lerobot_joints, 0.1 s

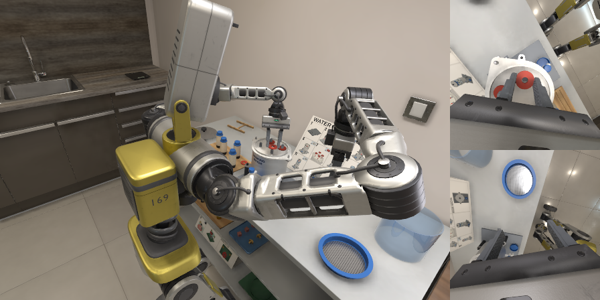R joints 137 53 -116 105 -61 96 107, 398 -255 353, 0 0 -100, -87 -50 0, 88. L joints 96 24 -89 75 -69 92 -80, 484 70 245, -19 -21 -96, -74 67 0, 34. Torso joints 414. Base. Camera -202 -550 767, 49 70 -53, 83 -56 3
{"right_j1.pos": 136.9, "right_j2.pos": 53.1, "right_j3.pos": -116.4, "right_j4.pos": 104.6, "right_j5.pos": -61.3, "right_j6.pos": 95.7, "right_j7.pos": 106.7, "right_grip.pos": 80, "left_j1.pos": 96.3, "left_j2.pos": 24.1, "left_j3.pos": -89.2, "left_j4.pos": 75.0, "left_j5.pos": -68.8, "left_j6.pos": 91.9, "left_j7.pos": -80.3, "left_grip.pos": 31, "t1.pos": 414.3, "forward.pos": 0.0, "left.pos": 0.0, "turn_left.pos": 0.0}

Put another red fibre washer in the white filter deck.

{"right_j1.pos": 136.9, "right_j2.pos": 53.1, "right_j3.pos": -116.4, "right_j4.pos": 104.6, "right_j5.pos": -61.3, "right_j6.pos": 95.8, "right_j7.pos": 106.7, "right_grip.pos": 80, "left_j1.pos": 96.1, "left_j2.pos": 24.2, "left_j3.pos": -89.5, "left_j4.pos": 75.5, "left_j5.pos": -69.5, "left_j6.pos": 91.6, "left_j7.pos": -80.6, "left_grip.pos": 0, "t1.pos": 414.2, "forward.pos": -0.1, "left.pos": 0.0, "turn_left.pos": 0.0}
